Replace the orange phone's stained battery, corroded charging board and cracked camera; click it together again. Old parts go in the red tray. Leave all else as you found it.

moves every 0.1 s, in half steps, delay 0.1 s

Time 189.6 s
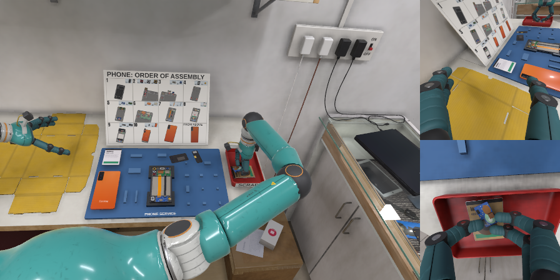C541 R556708448500600501491499600012t500482630i512515631m488506631e572641376 L391674438565551556556518419126t500575645i512426647m488426647e314645341

R500510500
R500508500t500502499i500497499
Rt500501500i500499500
R500502500t500499500i500501500m500501500
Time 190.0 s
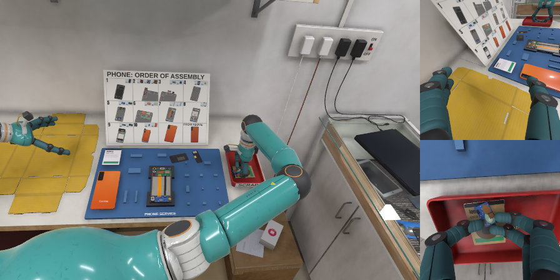C541 R555709448500600501491499600012t500482630i512515631m488506631e572641376 L391674438565551556556518419126t500575645i512426647m488426647e314645341

R500502500499500501500t500498500i500502500m500503500
Rt500496500i500504500m500504500
R500500500t500495500i500505500m500505500
Rt500488501i500513500m500517500
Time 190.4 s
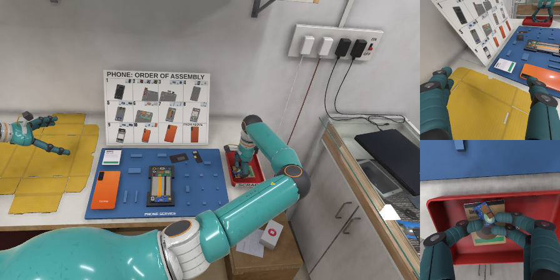C541 R555709448500600500491500600017t500480629i512517631m488509631e572641376 L391674438565551556556518419126t500575645i512426647m488426647e314645341

Rt500487501i500513499
Rt500489502i500507500
Rt500493501i500499500
Rt500496501i500497500
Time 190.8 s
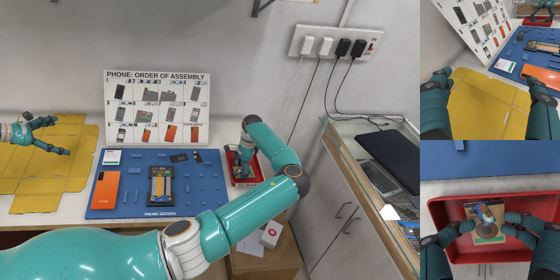C541 R555709448500600500491500600042t500467630i512528631m488525631e572641376 L391674438565551556556518419126t500575645i512426647m488426647e314645341

Rt500498500
Rt500500499
Rt500502500
Rt500503500
Rt500504500
